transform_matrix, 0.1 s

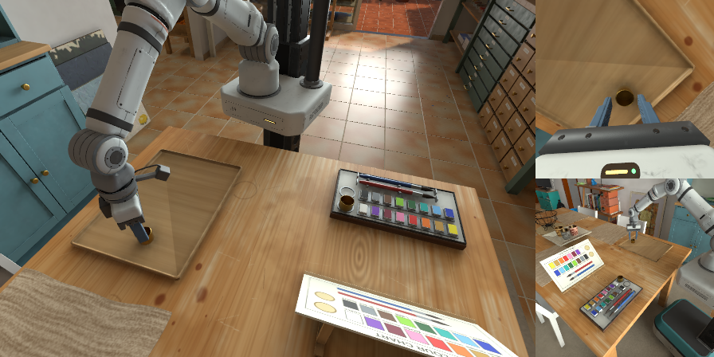R 698 81 50, 0 1 -100, 52 85 0, 46. Camera 866 519 574, -62 -36 -70, -52 86 1
matrix: -0.854 0.521 0.000 0.698 0.521 0.854 0.006 0.081 0.003 0.005 -1.000 0.050; gripper: 0.046

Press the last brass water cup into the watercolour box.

matrix: -0.853 0.522 0.000 0.698 0.522 0.853 0.004 0.081 0.002 0.004 -1.000 0.042
